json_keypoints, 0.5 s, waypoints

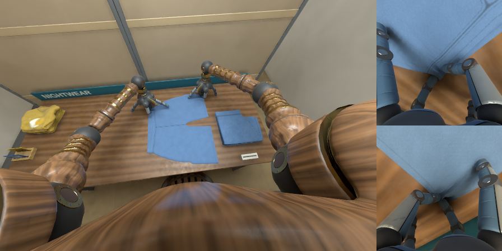R 784 -250 16, -3 0 -100, 100 0 -3, 0, tips 0 -9 175, 120 0 176, 0 11 175, -115 0 177. L 718 200 15, -5 0 -100, -100 0 5, 25, tips 0 24 174, 143 0 160, 0 -21 172, -142 0 160. Base. Camera 100 -10 871, 44 -7 -89, -16 -99 0
{"right": {"points": [787.5, -250.4, 136.2, 774.3, -249.9, 16.5, 794.2, -249.9, 16.0], "thumb": [0.0, -8.6, 175.0], "index": [119.6, 0.0, 176.0], "middle": [0.3, 10.9, 175.2], "ring": [-115.2, 0.2, 177.0]}, "left": {"points": [723.0, 200.0, 135.3, 695.0, 200.3, 16.5, 740.2, 200.1, 14.4], "thumb": [0.0, 24.2, 174.2], "index": [143.1, 0.2, 160.3], "middle": [-0.2, -20.7, 172.4], "ring": [-142.3, 0.0, 160.5]}, "base": [0.0, 0.0, 0.000]}

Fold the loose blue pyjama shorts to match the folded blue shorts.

{"right": {"points": [787.5, -250.2, 135.3, 774.2, -249.8, 15.6, 794.2, -249.8, 15.0], "thumb": [0.0, 11.6, 160.0], "index": [119.4, 0.0, 176.2], "middle": [0.4, -20.4, 150.2], "ring": [-115.6, 0.2, 177.1]}, "left": {"points": [719.0, 200.5, 134.5, 703.0, 201.0, 15.2, 723.0, 200.9, 14.2], "thumb": [0.0, 5.4, 166.1], "index": [127.7, 0.2, 171.6], "middle": [-0.1, 2.5, 161.2], "ring": [-127.0, 0.0, 171.0]}}
